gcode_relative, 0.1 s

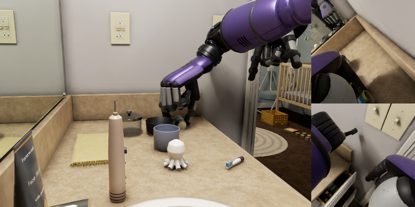R 339 -180 215, 24 36 -90, 24 -92 -31, 122, tips 26 -19 216, 27 183 217, 11 76 130, -17 70 116, -37 68 104. L 664 -231 29, 0 5 -100, -100 -2 0, 17, tips 26 -52 218, 27 -113 220, 11 -76 125, -17 -71 111, -37 -69 100. Camera 894 695 290, -15 -97 -21, -99 15 0

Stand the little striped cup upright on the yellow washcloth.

T1 G91 G1 X0.0 Y0.0 Z0.0 A0.0 B0.0 C0.0 S121.7
T2 G91 G1 X0.0 Y0.0 Z0.0 A0.0 B0.0 C0.0 S13.0
